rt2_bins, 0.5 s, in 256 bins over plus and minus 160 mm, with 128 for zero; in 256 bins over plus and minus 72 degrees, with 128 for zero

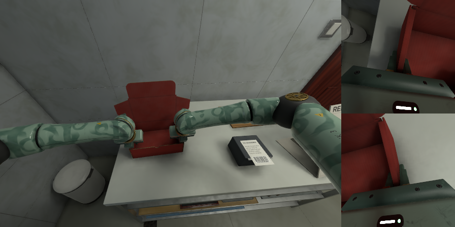R 545 -80 823, 37 3 -93, 6 -100 0, 9. L 532 150 822, 39 4 -92, 5 -100 -2, 10. Base. Head -4 41. Camera 178 -7 1314, 75 -6 -66, -8 -100 0

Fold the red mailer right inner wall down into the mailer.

0 144 112 128 128 128 125 236 151 113 128 128 128 124 237 128 128 128 128 128
